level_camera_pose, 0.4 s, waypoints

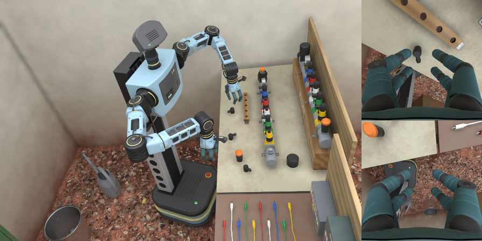R -93 1164 1004, 0 100 0, -30 0 -95, 35, tips 18 -25 131, 19 26 131, -19 25 131, -19 -25 131. L 70 1268 1502, 0 100 1, 45 0 -89, 34, tips 18 25 131, 19 -25 131, -19 -25 131, -19 25 131. Base. Camera 1380, -14 67 73, 98 20 0
R477791501500600500470500405035t500500500i500500500m500500500r500500500 L517817625500600501545500411034t500500500i500500500m500500500r500500500 B500500500

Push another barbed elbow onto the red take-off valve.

R477791501499600500470500405035t501500500r500499500 L509827625500600500556500417034m500499500r500501500
